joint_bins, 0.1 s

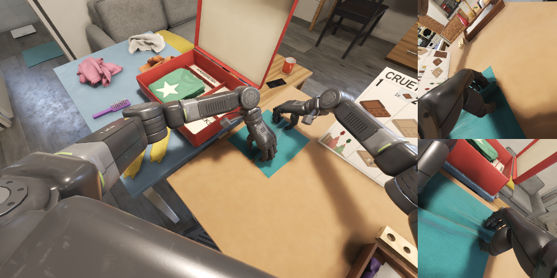R joints 67 20 -75 48 95 -49 -44, 616 -93 15, -2 2 -100, 50 86 1, 43, tips 16 23 124, 21 77 125, 4 85 125, -12 82 122, -27 83 109. L joints 60 14 -71 67 94 -74 -78, 448 -19 14, 2 -2 -100, 50 87 -1, 43, tips 15 -23 124, 21 -80 125, 4 -81 125, -13 -81 122, -27 -83 109. Torso joints 291. Base. Head 20 54. Camera 81 25 608, 51 20 -84, 34 -94 -2

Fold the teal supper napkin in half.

128 129 128 130 128 128 129 125 128 124 129 128 130 128 128 129 128 128 129 128 128 129 128 128 128 128 128 128 128 128 128 128 132 128 128 125 128 128 127 129 128 127 128 128 127 128 128 128 128 128 128 128
